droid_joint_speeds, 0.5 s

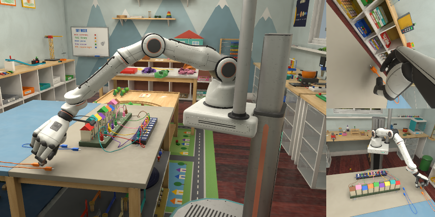R joints -38 67 64 -105 -35 56, 635 578 790, 40 14 -91, -31 95 1, 9, tips 24 45 155, 25 89 157, 9 61 105, -14 57 94, -31 55 85. Torso joints 576. Base. Camera -274 1303 1338, 43 -86 -28, -89 -45 2

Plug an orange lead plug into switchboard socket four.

[-0.05, 0.05, -0.06, -0.02, 0.04, 0.04, 0.97, 0.001, 0.010, -0.004, 0.001, -0.009, -0.003, 0.000, 0.001, -0.003, 0.000, 0.001, -0.003, 0.001, 0.001, -0.002, 0.000, 0.000, 0.000, 0.000]
